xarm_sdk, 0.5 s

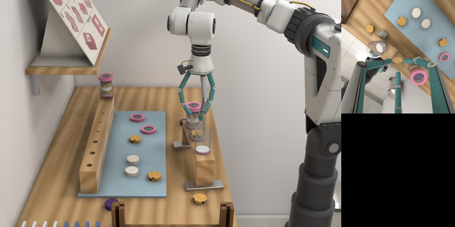R 381 -131 197, 0 0 -100, 6 -100 0, 42, tips 0 -27 199, 24 14 199, -24 14 199. Base. Camera 685 1235 868, -14 -89 -43, -99 15 1
arm.set_servo_cartesian([380.9, -131.0, 196.8, -179.9, -0.1, 3.6])
arm.set_gripper_position(205)
arm.move_thumb(0.0, -27.1, 199.4)
arm.move_index(23.9, 13.7, 199.2)
arm.move_middle(-23.8, 14.1, 198.8)
base.move(0.0, 0.0, 0.0)

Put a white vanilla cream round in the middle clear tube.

arm.set_servo_cartesian([381.2, -131.0, 203.8, -179.9, -0.1, 3.6])
arm.set_gripper_position(259)
arm.move_thumb(0.0, -35.0, 199.5)
arm.move_index(29.8, 17.5, 199.3)
arm.move_middle(-29.7, 16.8, 199.5)
base.move(0.1, 0.0, 0.0)
